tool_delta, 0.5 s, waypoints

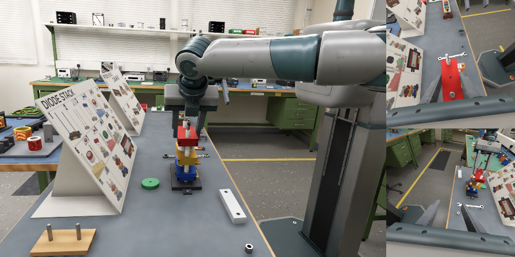R 105 179 988, 12 64 -76, -99 0 -16, 68. L -9 220 690, -6 81 58, 99 -1 12, 54. Camera 365, 1 29 96, 100 -5 0

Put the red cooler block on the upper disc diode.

R501500499 L497500505500500500490
